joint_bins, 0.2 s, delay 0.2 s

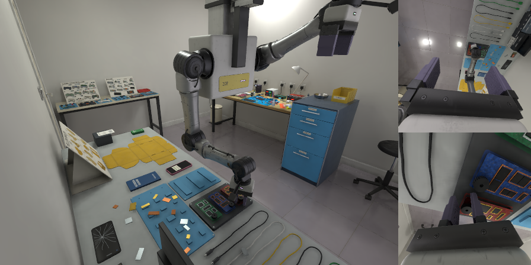R joints -10 -5 -4 105 -5 -95 61, 334 -186 839, 0 0 -100, -85 -53 1, 26. L joints 117 6 -92 76 116 -97 71, 508 -53 1435, 0 0 -100, 0 -100 0, 94. Torso joints 528. Base. Camera 752 -704 1449, -74 54 -40, 59 80 -2

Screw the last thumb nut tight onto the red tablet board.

125 129 128 130 128 128 128 70 128 128 128 128 128 128 128 255 128 128 128 128
